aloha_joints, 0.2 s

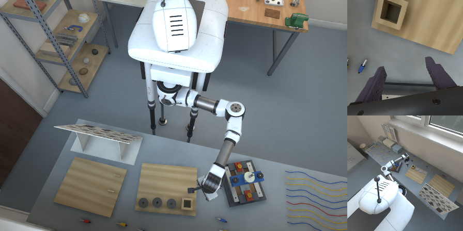R joints -84 100 92 100 80 87 34, 668 285 156, 0 0 -100, -77 -64 0, 70. Torso joints 671. Base. Camera 888 140 1284, -48 -8 -87, -22 98 3
[-1.465, 1.750, 1.600, 1.750, 1.403, 1.513, 0.601, 0.64, 0.671, 0.000, 0.000, 0.000]

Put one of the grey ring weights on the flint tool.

[-1.335, 1.731, 1.637, 1.761, 1.428, 1.480, 0.457, 0.64, 0.671, 0.000, 0.000, 0.000]
